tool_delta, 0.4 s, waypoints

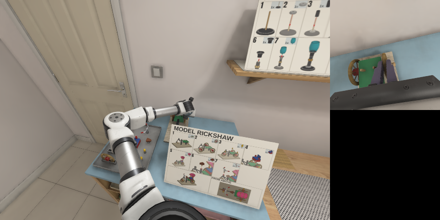R 155 534 622, 15 77 62, 97 0 -23, 9. Base. Head 9 38. Camera 627, 0 62 79, 100 0 0

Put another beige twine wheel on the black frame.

R500500500500500500511 B500500500
